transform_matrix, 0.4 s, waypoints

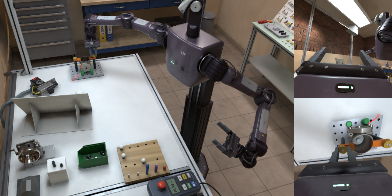R 321 -739 148, 0 0 -100, 94 -35 0, 25. L 250 443 320, 45 -69 57, -84 -55 0, 110. Base. Camera 1052 953 1282, -45 -61 -65, -82 57 3
right matrix: 0.350 0.937 0.001 0.321 0.937 -0.350 -0.002 -0.739 -0.002 0.001 -1.000 0.148; gripper: 0.025
left matrix: -0.309 -0.838 0.450 0.250 0.475 -0.546 -0.690 0.443 0.824 0.001 0.567 0.320; gripper: 0.110
base: 0.000 0.000 0.000

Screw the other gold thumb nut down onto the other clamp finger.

right matrix: 0.409 0.913 0.000 0.321 0.913 -0.409 -0.001 -0.738 -0.001 0.000 -1.000 0.148; gripper: 0.035
left matrix: -0.309 -0.838 0.450 0.250 0.476 -0.546 -0.690 0.443 0.824 0.001 0.567 0.319
